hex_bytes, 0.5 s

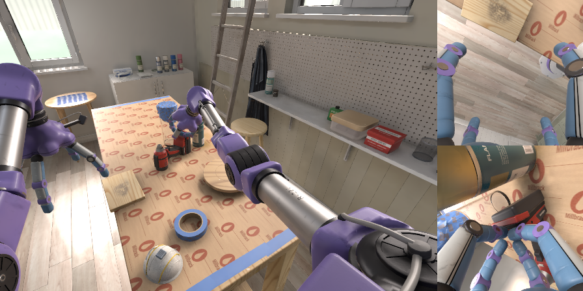R -196 500 904, -46 79 41, -38 24 -89, 19, tips 0 -18 175, 11 -4 172, 0 20 177, -20 0 177. L -451 411 469, 0 100 0, 97 0 23, 195, tips 0 110 179, 110 0 179, 0 -110 179, -110 0 179. Camera 1551, 0 54 84, 100 0 0

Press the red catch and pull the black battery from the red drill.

80481580E801809835F0A8008187FA7C87F57EF7FB7EF8038038007FE8017F77FE8008007FE000800800800800800800800800800800800800
